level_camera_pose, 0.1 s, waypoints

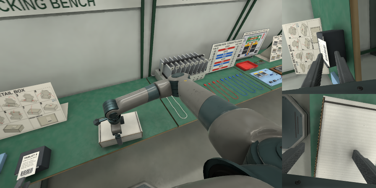R -136 682 326, -1 100 4, -26 -4 97, 125. L -560 694 78, -34 31 89, 11 95 -29, 30. Base. Camera 773, 0 72 70, 100 0 0
R466671332499600504474496597125 L360673269466531589511595471030 B500500500

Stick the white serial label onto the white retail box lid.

L358673274465531588512595471030
